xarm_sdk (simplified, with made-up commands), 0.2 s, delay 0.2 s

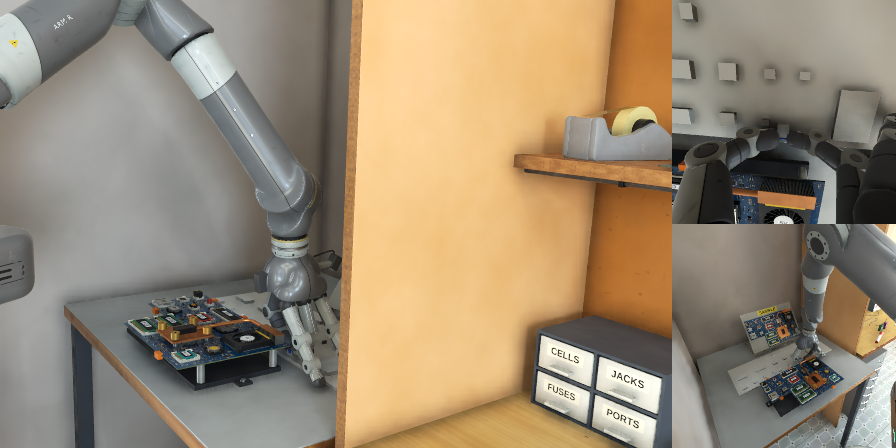R 516 -269 15, 13 1 -99, -50 -87 -7, 8, tips 0 -18 158, 30 124 157, 0 13 160, -30 122 159. Base. Camera -464 -777 437, 90 40 -18, 41 -91 4
arm.set_servo_cartesian([516.0, -268.8, 15.0, -175.8, -5.9, -30.3])
arm.set_gripper_position(43)
arm.move_thumb(0.0, -17.7, 158.5)
arm.move_index(30.3, 124.4, 157.3)
arm.move_middle(0.0, 13.3, 160.3)
arm.move_ring(-30.3, 122.0, 159.4)
base.move(0.0, 0.0, 0.0)

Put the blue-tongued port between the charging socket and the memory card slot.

arm.set_servo_cartesian([516.1, -268.8, 14.5, -175.8, -5.9, -30.3])
arm.set_gripper_position(28)
arm.move_thumb(0.0, -16.9, 157.2)
arm.move_index(30.3, 120.8, 159.8)
arm.move_middle(0.0, 12.0, 159.3)
arm.move_ring(-30.3, 121.5, 159.0)
base.move(0.1, 0.0, 0.0)
